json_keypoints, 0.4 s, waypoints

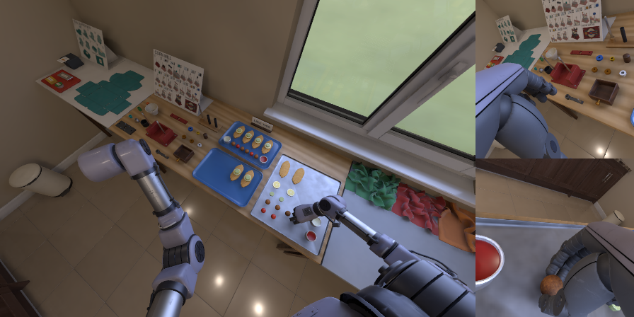R 192 -369 23, 0 0 -100, 20 98 0, 24, tips 15 27 124, 22 66 125, 5 66 125, -11 40 66, -27 37 59. L 608 166 390, 0 0 -100, -100 0 0, 96, tips 15 12 123, 26 -105 124, 5 -106 125, -16 -106 122, -40 -102 103. Base. Camera 219 -28 913, 44 -20 -88, -42 -91 0
{"right": {"points": [191.9, -368.9, 143.1, 187.3, -391.2, 23.2, 196.2, -347.7, 23.0], "thumb": [14.6, 26.5, 124.3], "index": [22.1, 65.6, 124.9], "middle": [5.0, 66.2, 125.2], "ring": [-11.3, 39.9, 65.6], "little": [-27.0, 37.3, 59.3]}, "left": {"points": [608.0, 165.5, 510.4, 550.0, 165.5, 390.3, 666.0, 165.5, 390.4], "thumb": [15.0, 12.0, 123.1], "index": [25.9, -105.4, 124.4], "middle": [5.0, -106.2, 125.3], "ring": [-16.1, -106.3, 121.7], "little": [-39.7, -102.0, 103.2]}, "base": [0.0, 0.0, 0.000]}

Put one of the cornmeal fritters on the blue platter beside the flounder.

{"right": {"points": [191.9, -369.0, 143.0, 188.9, -383.7, 23.1, 194.7, -355.6, 22.9], "thumb": [15.6, 30.6, 123.4], "index": [22.3, 64.0, 124.8], "middle": [5.0, 64.9, 124.3], "ring": [-11.3, 39.9, 62.6], "little": [-27.0, 37.3, 57.3]}}
